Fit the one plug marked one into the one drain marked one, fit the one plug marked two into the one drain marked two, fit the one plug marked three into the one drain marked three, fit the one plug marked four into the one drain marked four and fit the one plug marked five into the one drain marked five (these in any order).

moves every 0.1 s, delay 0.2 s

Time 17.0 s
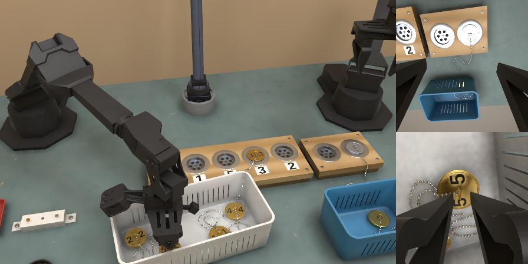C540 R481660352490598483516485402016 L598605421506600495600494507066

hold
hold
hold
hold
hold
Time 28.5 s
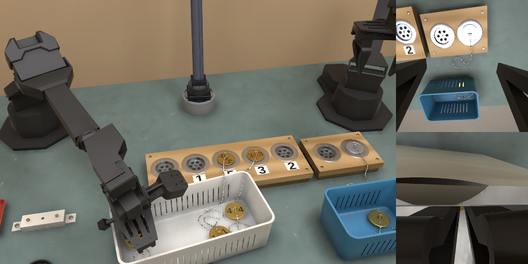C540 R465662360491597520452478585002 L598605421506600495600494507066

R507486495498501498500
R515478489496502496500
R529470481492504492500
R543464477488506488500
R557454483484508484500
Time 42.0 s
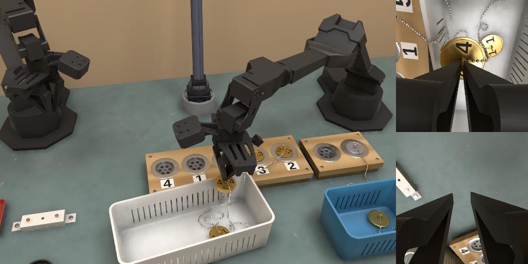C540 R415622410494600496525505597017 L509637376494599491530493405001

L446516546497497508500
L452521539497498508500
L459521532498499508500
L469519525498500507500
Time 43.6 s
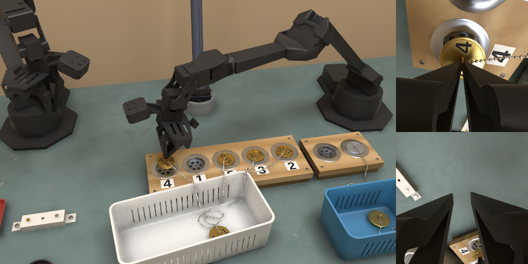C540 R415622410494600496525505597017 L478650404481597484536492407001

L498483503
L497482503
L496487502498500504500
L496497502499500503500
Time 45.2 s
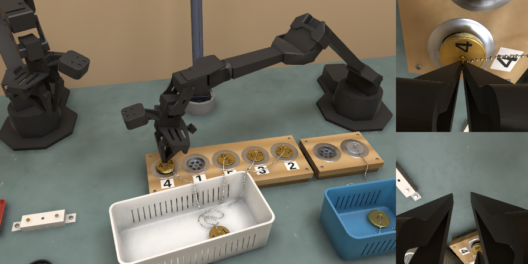C540 R415622410494600496525505597017 L477654404481597484537492407001

hold
hold
hold
hold
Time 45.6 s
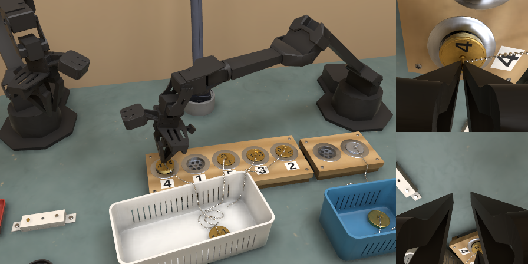C540 R415622410494600496525505597017 L476654404481597484537492407001

hold
L496483499498500507500
L496480498497499510500
L497485498
L498489496498499507500
L498491497
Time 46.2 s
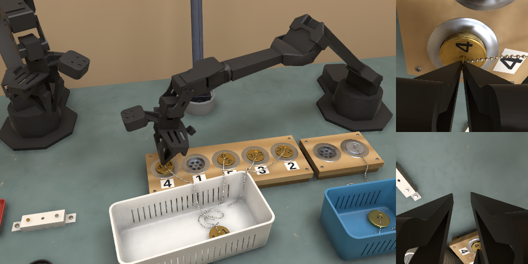C540 R415622410494600496525505597017 L476656404478596483537492407001

L498492496
L498495496
L498497496
L498500496
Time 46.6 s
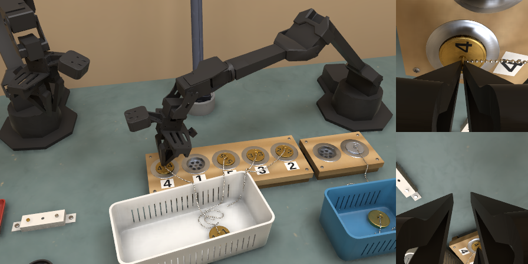C540 R415622410494600496525505597017 L476656404476596483537493407001

L498502496
L498502496499499502500
hold
hold
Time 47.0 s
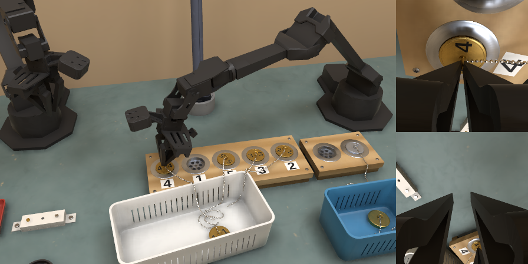C540 R415622410493600496525505597017 L476656404475595483537493407001

L498498495499499501515
L497494495
L497493495
hold
hold
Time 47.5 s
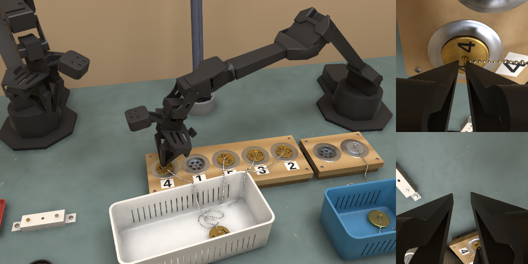C540 R415622410493600496525505597017 L476657406475595483537493407015

L500493489498499503500
hold
hold
hold
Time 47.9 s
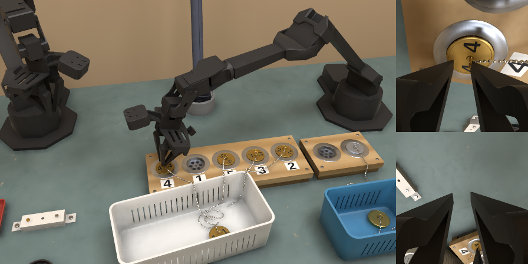C540 R415622410493600496525505597017 L475657406475595483537493407016

L499473490
L499456490
L509449484500497500500
L522452477502495497500
L535450467502493496500
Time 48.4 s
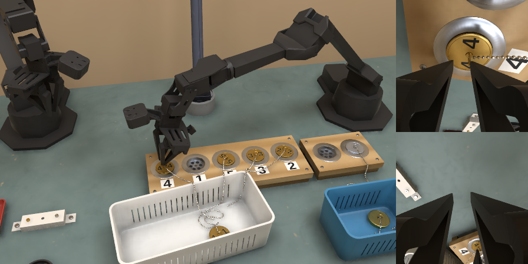C540 R415622410493600496525505597017 L475654405475595483537493407016

L543446457500492497500
L548447449499491498500
L548450445497491500500
L545466442497490501500
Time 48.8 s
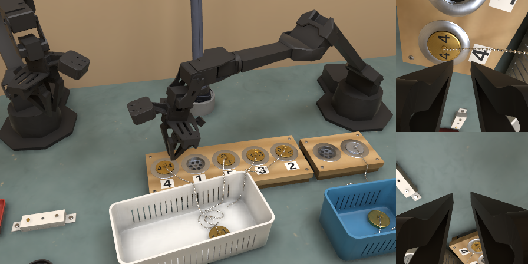C540 R415622410493600496525505597017 L486644395485598485543493410016

L542485441497491502500
L537502441497491503500
L531517444497492504500
L522529452497493504500
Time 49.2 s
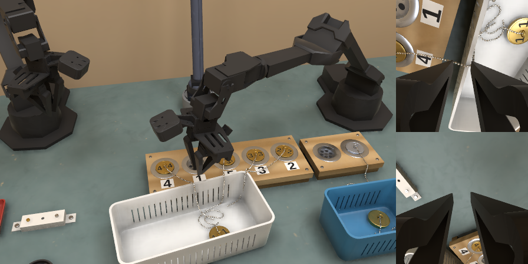C540 R415622410493600496525505597017 L499640380489598484551491414016

L514533462497495504500
L506529474497497504500
L502523484498498504500
L499514492
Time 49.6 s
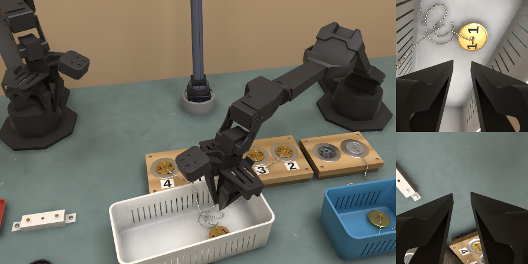C540 R415622410493600496525505597017 L508648363488597480558491419016

L499507496
hold
L499497498
hold
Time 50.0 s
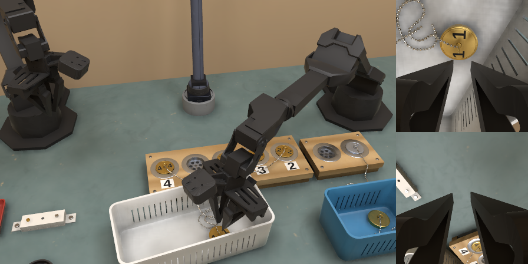C540 R415622410493600496525505597017 L509656360486597479560491420016

hold
L496493498498500502500
L493493499497500502500
L493503500
L495514502499500500500
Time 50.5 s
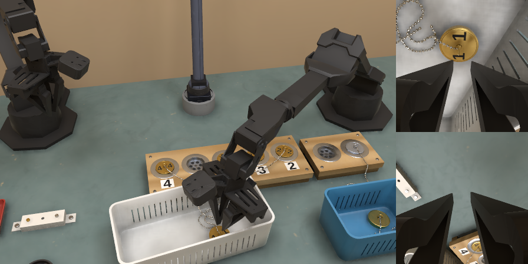C540 R415622410493600496525505597017 L508656360486597479560491420016

L496516503
L498511502
hold
hold
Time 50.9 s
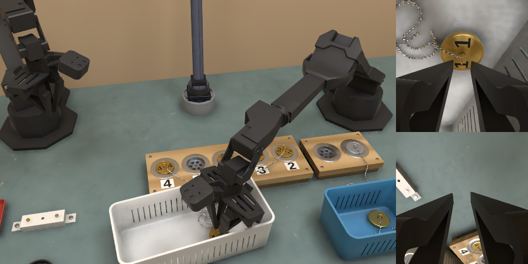C540 R415622410493600496525505597017 L508661361487597479560491420016

hold
L497494499499500501484
hold
hold
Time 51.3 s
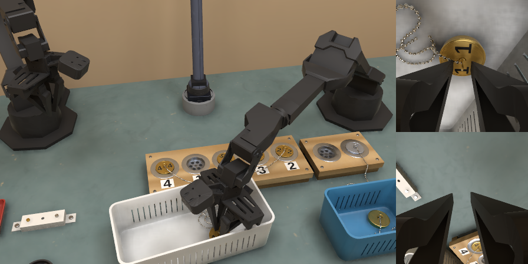C540 R415622410493600496525505597017 L508663361487597479560491420016

hold
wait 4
L496473498498499503500
L495453500497496503500
L496435506498490504500
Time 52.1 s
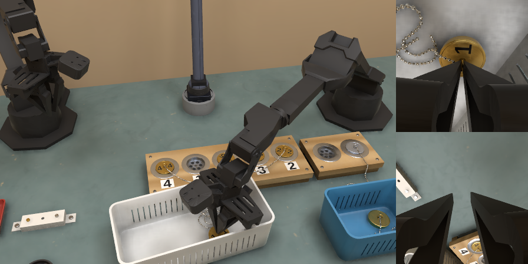C540 R415622410493600496525505597017 L507663361487597479559491420001

L498422513499483504500
L499414522500475505500
L500415528500470505500
L499424533500466505500
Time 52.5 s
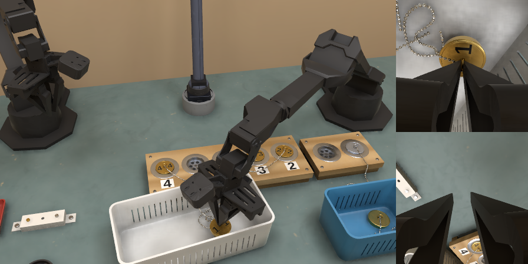C540 R415622410493600496525505597017 L508656363490598481567492426001

L497434536499464505500
L494447539499463504500
L491459540498463503500
L489477540498463501500
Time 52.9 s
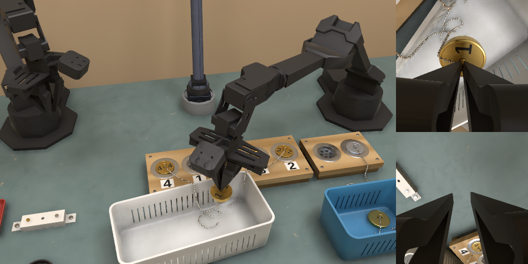C540 R415622410493600496525505597017 L509638374498598482593495462001

L487490539497462500500
L486496537495462500500
L486502536493463499500
L486510536491463498500
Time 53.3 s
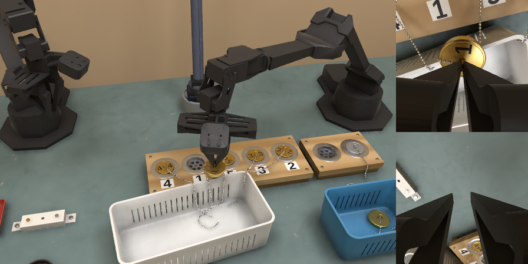C540 R415622410493600496525505597017 L506636385506598483600494501001

L486517535490464498500
L484519533490468499500
L484518529490474499500
L487518523492482499500
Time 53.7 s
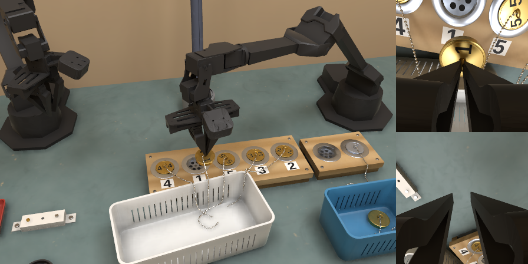C540 R415622410493600496525505597017 L501641397517596479587495549001

L490515517494489499500
L493510511
L496505506497497500500
hold
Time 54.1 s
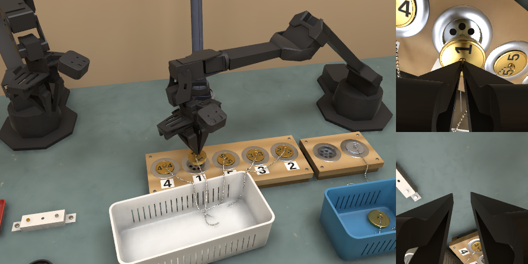C540 R415622410493600496525505597017 L498649406524594476575497566001

hold
hold
hold
hold
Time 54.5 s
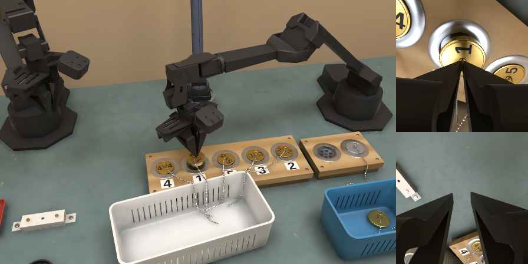C540 R415622410493600496525505597017 L497651407525594475574498567001

hold
L497490498497500504500
L497488497496500506500
L497493497
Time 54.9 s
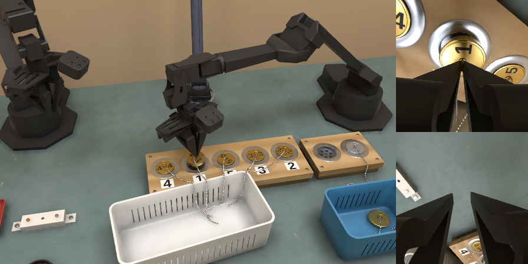C540 R415622410493600496525505597017 L497651407525594475574498567001

L497495498497500504500
L498497499
L498497500
L498497500
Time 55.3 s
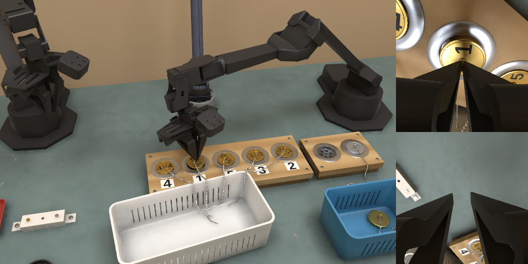C540 R415622410493600496525505597017 L497654406524593474574500568001

L498498500
L498500500
L498501500
L498502500
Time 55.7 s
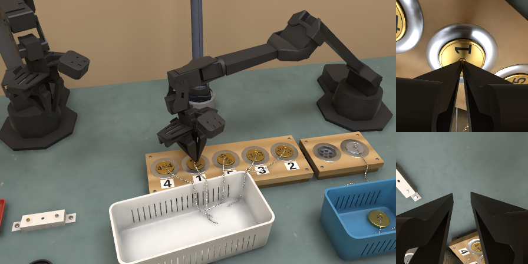C540 R415622410493600496525505597017 L497655406524593473573501568001

hold
hold
L498498500500500501515
L497495500500500502500
